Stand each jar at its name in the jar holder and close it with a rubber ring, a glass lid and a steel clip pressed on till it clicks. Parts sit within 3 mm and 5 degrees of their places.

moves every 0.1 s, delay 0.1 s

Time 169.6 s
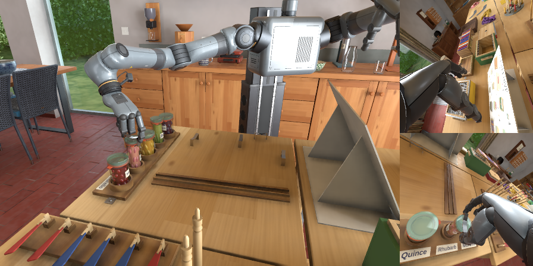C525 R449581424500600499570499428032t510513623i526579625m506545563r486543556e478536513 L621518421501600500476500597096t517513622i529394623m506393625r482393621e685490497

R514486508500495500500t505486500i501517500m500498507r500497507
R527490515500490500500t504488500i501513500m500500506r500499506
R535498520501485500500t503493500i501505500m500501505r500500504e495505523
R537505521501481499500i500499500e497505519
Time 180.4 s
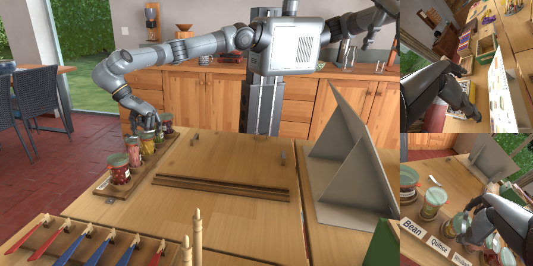C525 R455587444499600499598500481037t515509623i527579624m506545563r486543556e475532519 L621518421500600500476500597096t517513622i529394623m506393625r482393621e685490497

R501495500
hold
hold
hold
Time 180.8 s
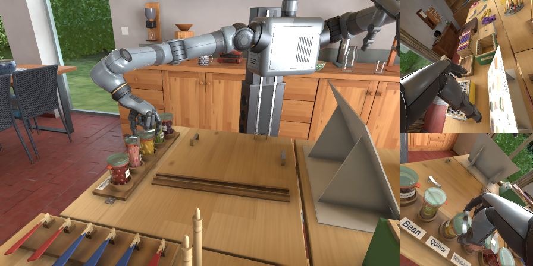C525 R456586443500600499598500481037t512509623i527579624m506545563r486543556e475532520 L621518421501600500475500597096t517513622i529394623m506393625r482393621e685490497

hold
L500500500
Rt511547487i496454482
L501500501
hold
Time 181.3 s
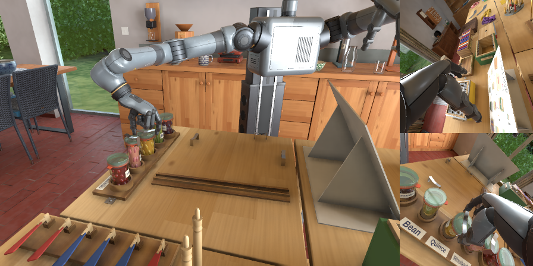C525 R456586444500600499598500481037t512509623i527579624m506545563r486543556e475531520 L620518421501600500475500597096t517513622i529394623m506393625r482393621e685490497

hold
R501500502t508537493i497464489
R501502504t502513499i499487498
Rt499500500i500501500
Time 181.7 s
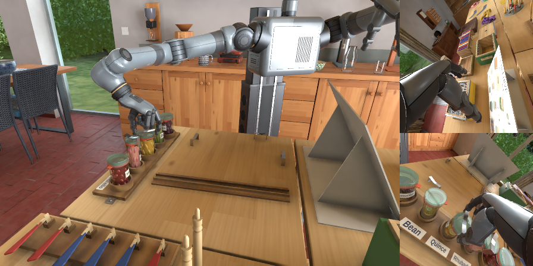C525 R456586444500600499598500481037t513509623i527579624m506545563r486543556e475531520 L621518421501600500476500597096t517513622i529394623m506393625r482393621e685490497

R500499502t499499500i500501500
Rt500499500i500502500
R500498500t501499500i500502500
R500493500t501495499i500505500m500500502r500499502
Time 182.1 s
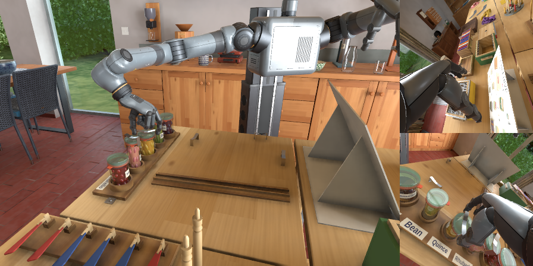C525 R456587445500600499598500481041t512506623i527582624m506545563r486543556e475532521 L621518421501600500476500597096t517513622i529394623m506393625r482393621e685490497

R502486500t503491500i501510501m500499506r500499505
R511478501500497500500t503490500i501514501m500500506r500499505e496487503
R522474501500493500500t503494500i501509500m500500506r500499505
R537481500500489500500i500503500m500500506r500499505
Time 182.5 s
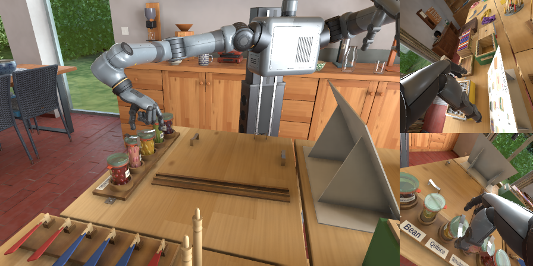C525 R457581445500600499599500483055t515497623i528593625m506544568r487542560e474529522 L620518421501600500476500597096t517513622i529394623m506393625r482393621e685490497

R548493499501487500500t501501501r500499505
R553502499501485499500m500500503
R554507499500484499500e501503498
R554510499500483499500e501499493
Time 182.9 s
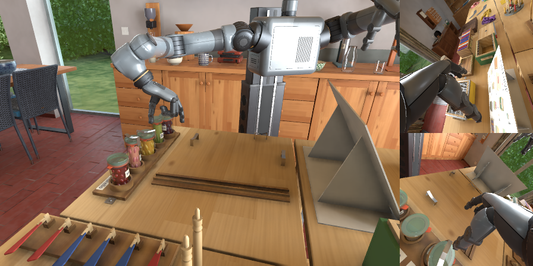C525 R476576444500600499600500502058t517496624i528596625m506544574r487540566e474528525 L621518421501600500476500597096t517513622i529394623m506393625r482393621e685490497

R553510499500482499500
R551511499500482499500
R550511498500482500500
R550511499500481500500
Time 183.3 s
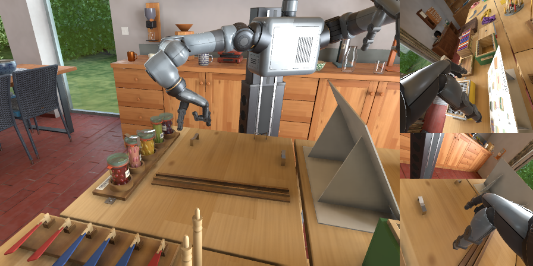C525 R499581443500600500596500528057t517496624i528596625m506544574r487540567e475528520 L621518421501600500476500597096t517513622i529394623m506393625r482393621e685490497

R550511499500481499500
R549511499500482499500
R550511499499482499500
R551511499499481500500
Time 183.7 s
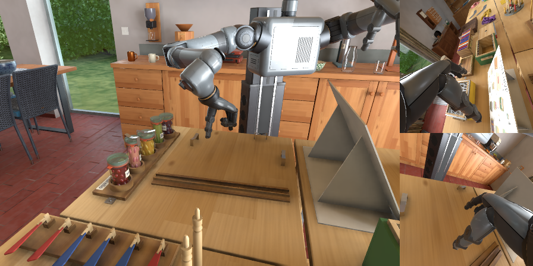C525 R521586442500600500584500554057t517497624i528596625m506544574r487540567e479534510 L621518421501600500476500597096t517513622i529394623m506393625r482393621e685490497

R551511498500481500500
R552511498500482500500
R553511499500483500500e527516470
R553511499500484499500e527506469
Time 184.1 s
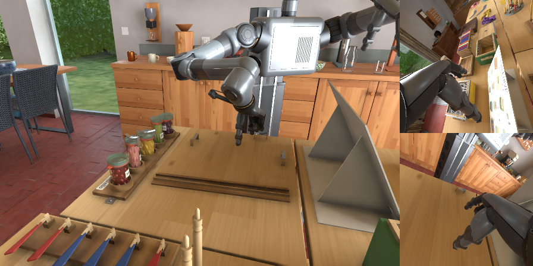C525 R543591441500600500566500575057t517497624i528596625m506544574r487540567e488544497 L621518421501600500476500597096t517513622i529394623m506393625r482393621e685490497

R551511499499485499500e529506471
R547512499499488500500
R541512500500490500500
R529511500500493499500e520504485
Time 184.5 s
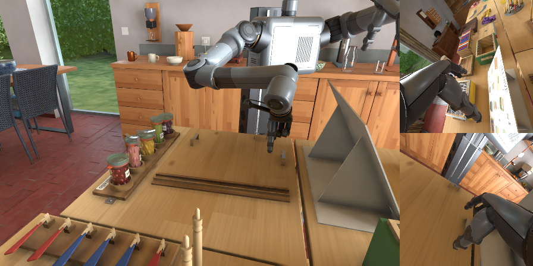C525 R566596441500600500548500588057t517497624i528596625m506544574r487540567e501548484 L621518421501600500475500597096t517513622i529394623m506393625r482393621e685490497

R517509500499496499500e510495489
R507505500e503495495
hold
R499500500500500500500
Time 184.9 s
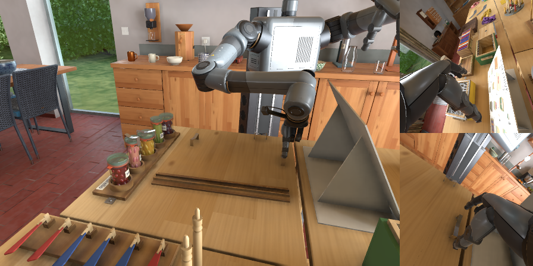C525 R575600440500600500541500591057t517497624i528596625m506544574r487540567e507548479 L621518421501600500475500597096t517513622i529394623m506393625r482393621e685490497

hold
hold
hold
hold
R500504501t500501500i500499500
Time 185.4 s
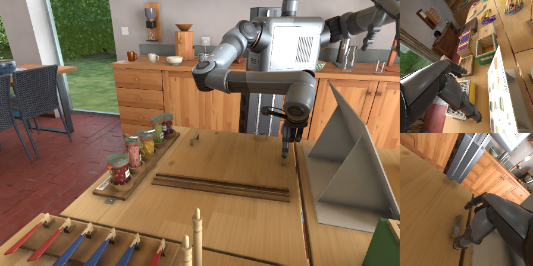C525 R574600440500600500541500591057t517497624i528596625m506544574r487540567e507548479 L621518421501600500476500597096t517513622i529394623m506393625r482393621e685490497

R500510501t500504500i500497500
R500514501i500497500
R500515500t500503500i500497500
R500513500t500503500i500497500
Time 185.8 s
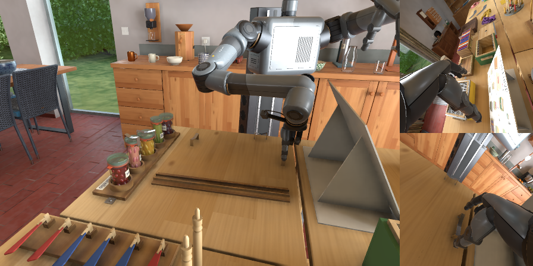C525 R574604440500600500541500591053t517500624i528594625m506544574r487540567e508550479 L621518421501600500476500597096t517513622i529394623m506393625r482393621e685490497

R500509500i500497500 L500500500
Rt500503500i500497500
Rt500503500i500497500
Ri500497500
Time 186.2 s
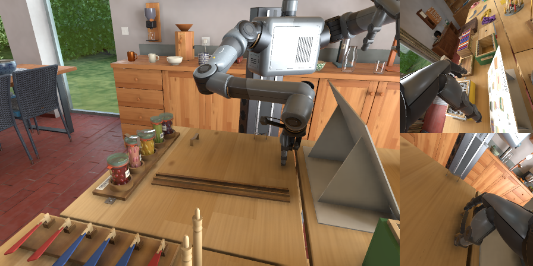C525 R574608440500600500541500591048t517503624i527590625m506544574r487540567e508551480 L621518421501600500476500597096t517513622i529394623m506393625r482393621e685490497

Rt500503500i500497500
Ri500497500
Rt500502500i500497500
Rt500502500i500497500
Ri500497500
Rt500502500i500496500
Rt500498500i500500499
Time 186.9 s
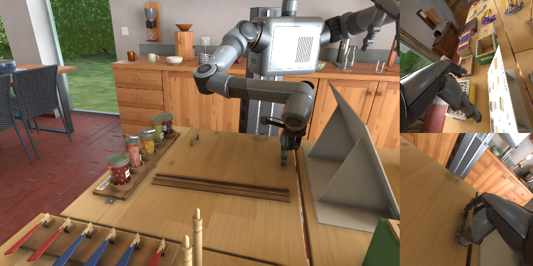C525 R574608440500600500541500591041t517507624i527584625m506544574r487540567e508551480 L621518421501600500476500597096t517513622i529394623m506393625r482393621e685490497

R500496500t501516499i499484498m500499499r500500499
R500491501t502535494i497467492m500500497r500500497
R500488500t504548487i496457485
R500489500i496457485m500500497r500500497
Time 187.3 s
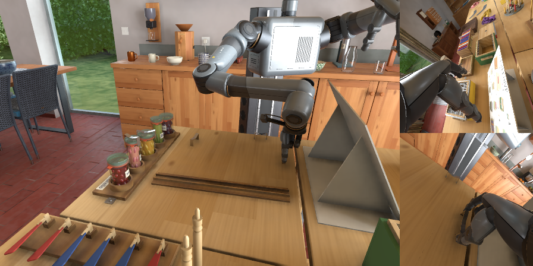C525 R574606441500600500541500591037t515509624i527581625m506544572r487540565e508550480 L621518421501600500476500597096t517513622i529394623m506393625r482393621e685490497

R500493500t508548485i496454482m500500497r500500497
Rm500500497r500500497
Rt511546486i496453482m500500497r500500497
hold
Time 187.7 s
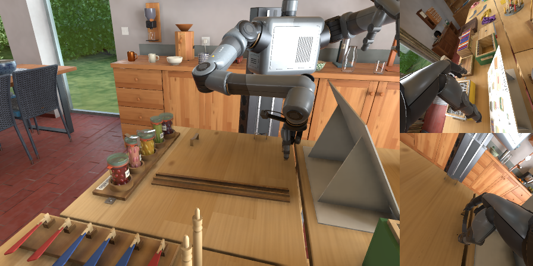C525 R574603440500600500541500591035t511512623i527582625m506544569r487540561e508549479 L621518421501600500476500597096t517513622i529394623m506393625r482393621e685490497

R500499500t512545486m500500497r500501497
R496494499501501500500
R490489497501503500500m500500497r500501498
R478488494500509500500
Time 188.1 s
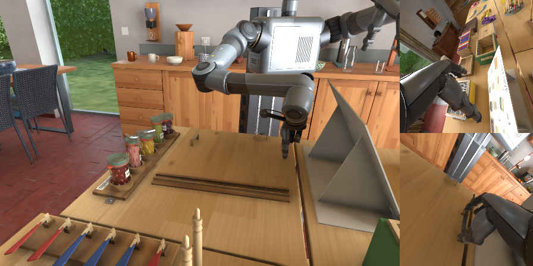C525 R573601440500600500542500591035t514512624i527582625m506544566r487541558e507549479 L621518421501600500476500597096t517513622i529394623m506393625r482393621e685490497

R467488491500514500500
R460489488500517500500t510546486m500501499r500501499
R460490488500518500500
R462491489500519500500
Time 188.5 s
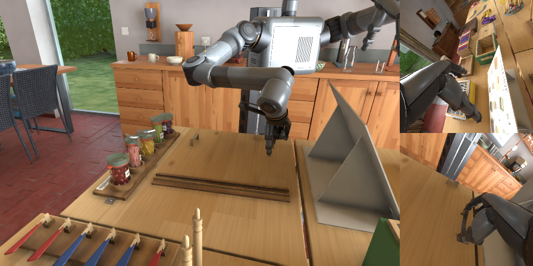C525 R559597436500600500560500580036t515512624i527582625m506545564r486542557e498545485 L621518421501600500476500597096t517513622i529394623m506393625r482393621e685490497

R464491489500519500500e479483516
R466492490500519500500
R467492490500519500500
R468493491500519500500
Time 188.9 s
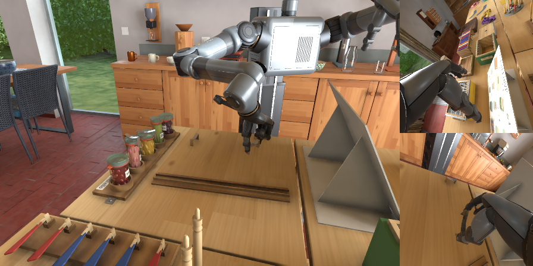C525 R543593432500600500580500559036t515512624i527582625m506545563r486543556e489538492 L621518421500600500476500597096t517513622i529394623m506393625r482393621e685490497

R469493491500519500500
R470493491500519500500
R470493491500519500500
R470493491500519501500
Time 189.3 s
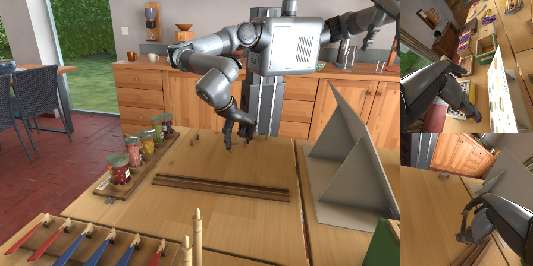C525 R530590428501600500594500534036t515512624i527582625m506545563r486543556e484532499 L621518421501600500476500597096t517513622i529394623m506393625r482393621e685490497

R471494491500519500500
R471494491500519500500e492484512
R472493492500519500500t510546485
R472493492500519500500
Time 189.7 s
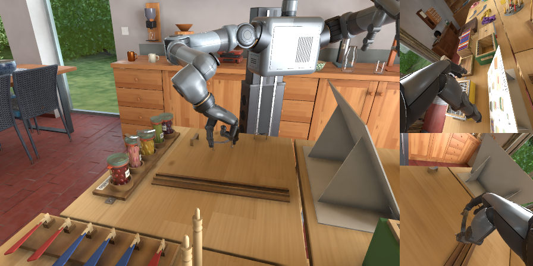C525 R517587424500600500600500505036t515512624i527582625m506545563r486543556e480527504 L621518421501600500476500597096t517513622i529394623m506393625r482393621e685490497

R472494492500519500500
R472494492500519500500
R471493492500519501500
R471493492500519501500
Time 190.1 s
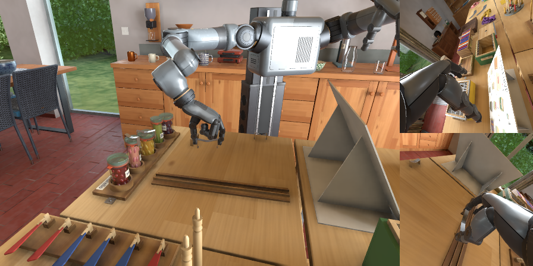C525 R504584420501600500597499477036t518512624i527583625m506545563r486543556e478521508 L621518421501600500476500597096t517513622i529394623m506393625r482393621e685490497

R472493492500519500500
R472493491500519500500
R471493491500518500500e500486504
R470494491500518500500
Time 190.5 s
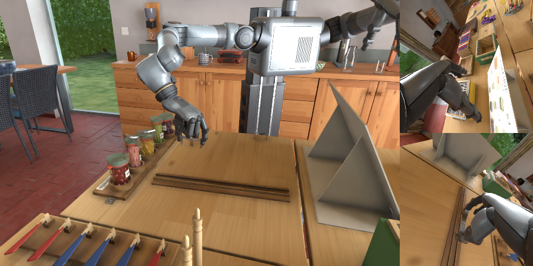C525 R492581417501600500587500450036t518512624i527583625m506545563r486543556e477516512 L621518421501600500476500597096t517513622i529394623m506393625r482393621e685490497

R470493491500519501500
R470493492500519501500
R469492491499519500500
R467493490500519500500
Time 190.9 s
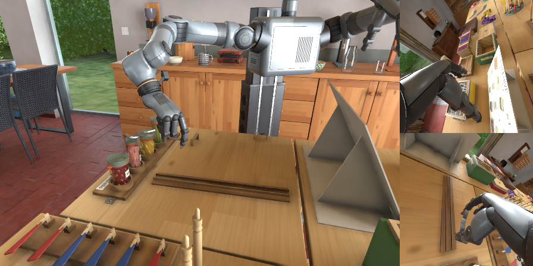C525 R478578413500600500569500428036t518512624i527583625m506545563r486543556e477511512 L621518421501600500476500597096t517513622i529394623m506393625r482393621e685490497

R467492490500519501500
R466492489500519501500
R464491489500519501500t506546486i496451482
R462491488499519500500
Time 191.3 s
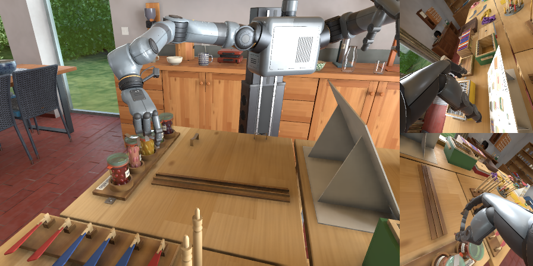C525 R463574409501600500545500411036t518512624i527583625m506545563r486543556e477510512 L621518421501600500476500597096t517513622i529394623m506393625r482393621e685490497

R460493487499519500500
R460503487500517501500
R465513489500513501500
R479518493500507501500
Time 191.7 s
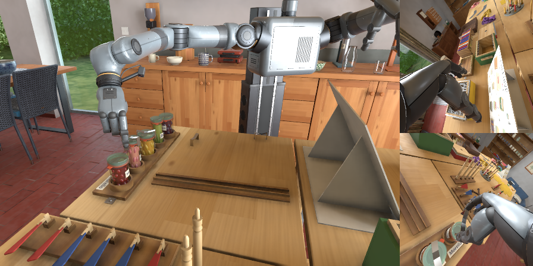C525 R446574404501600499520499402036t516512624i527583625m506545563r486543556e478517507 L621518421501600500476500597096t517513622i529394623m506393625r482393621e685490497

R492516497
R499509499
hold
hold
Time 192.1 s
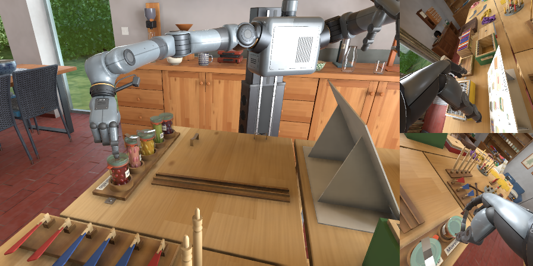C525 R442579402500600500516499401036t516512624i527583625m506545563r486543556e480523502 L621518421501600500476500597096t517513622i529394623m506393625r482393621e685490497

hold
R500501500500501500500
hold
hold
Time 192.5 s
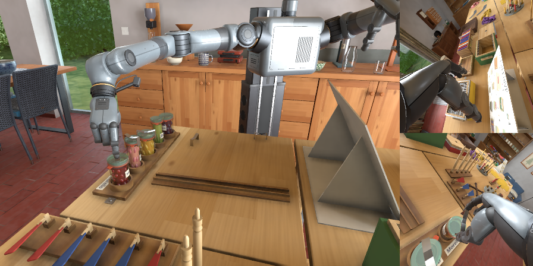C525 R442579402500600500516499401036t516512624i527583625m506545563r486543556e480523503 L621518421501600500476500597096t517513622i529394623m506393625r482393621e685490497

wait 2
R499504501
R498509503
R499513502
R500514500
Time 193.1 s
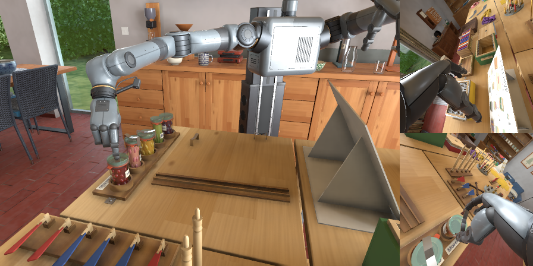C525 R442581403500600500516500401036t516512624i527583625m506545563r486543556e480523503 L621518421501600500476500597096t517513622i529394623m506393625r482393621e685490497

R500512500
R501508500
hold
hold
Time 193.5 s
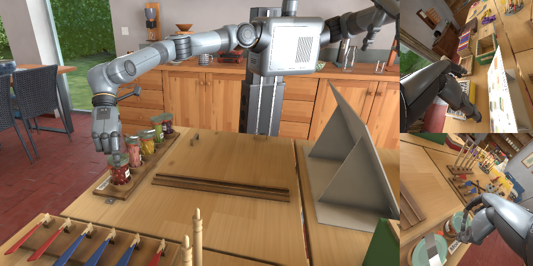C525 R442586403500600500515499401036t516512624i527583625m506545563r486543556e481526502 L621518421501600500476500597096t517513622i529394623m506393625r482393621e685490497

hold
R500501500t509545485
hold
R500500500
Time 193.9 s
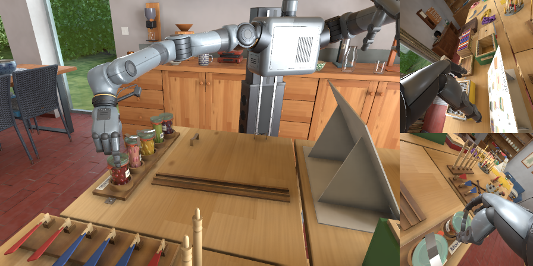C525 R442586403500600500515500401036t516512624i527583625m506545563r486543556e481526502 L621518421501600500476500597096t517513622i529394623m506393625r482393621e685490497

hold
hold
R500503500
R500506500
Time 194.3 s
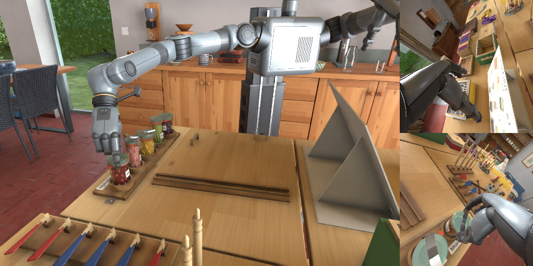C525 R442587403500600500515500401036t518512624i527583625m506545563r486543556e481526502 L621518421501600500476500597096t517513622i529394623m506393625r482393621e685490497

R500509500
R500511500e501502498
R500513500e501502499
R499515500e501504498
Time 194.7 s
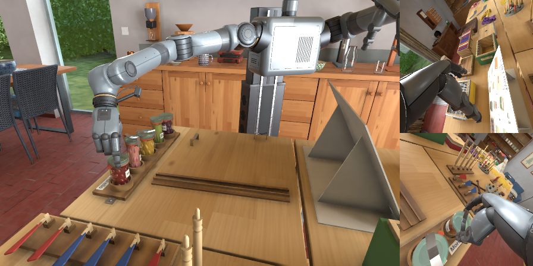C525 R442587403500600499515499401036t517512623i527583624m506545563r486543556e481526501 L621518421500600500476501597096t517513622i529394623m506393625r482393621e685490497

R499516500
R499517500t504546486i496452483
hold
R499517500501499500500
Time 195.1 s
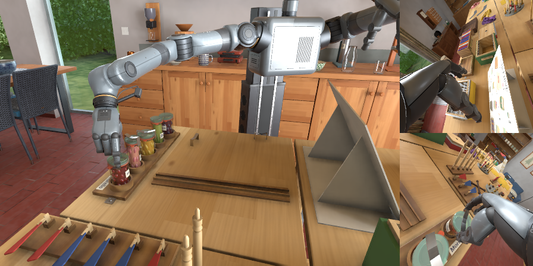C525 R442587403500600498515498401036t516512623i527583624m506545563r486543556e481526501 L621518422500600499476501597096t517513622i529394623m506393625r482393621e685490497

hold
hold
R499511500
R499505500
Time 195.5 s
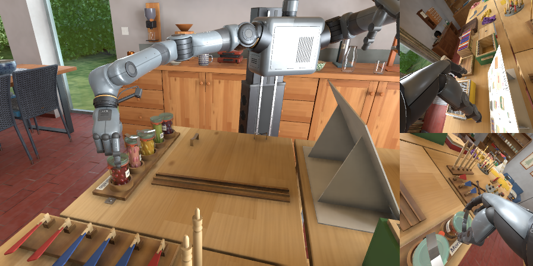C525 R442587403500600498516498401035t513512623i527583624m506545563r486543556e481527501 L622518422500600499476501597096t517513622i529394623m506393625r482393621e685490497

R500500500
R500496500
R500496500
hold
